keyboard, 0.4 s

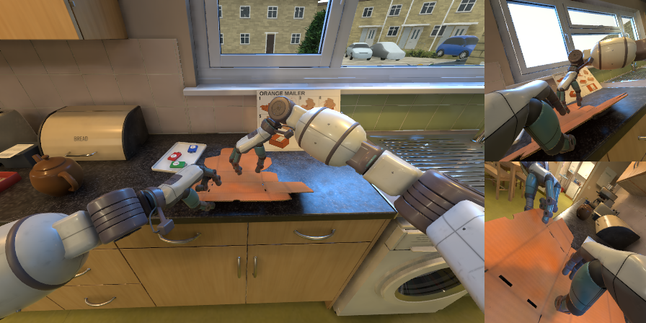R 25 430 585, 1 100 1, -100 1 -4, 50, tips 22 23 153, 30 94 155, 6 93 154. L -86 392 413, 49 78 39, -24 55 -80, 30, tips 21 -23 153, 22 -93 155, 9 -54 93. Base. Head 0 34. Camera 488, 0 56 83, 100 0 0

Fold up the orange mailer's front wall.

R> a8 f2 s62
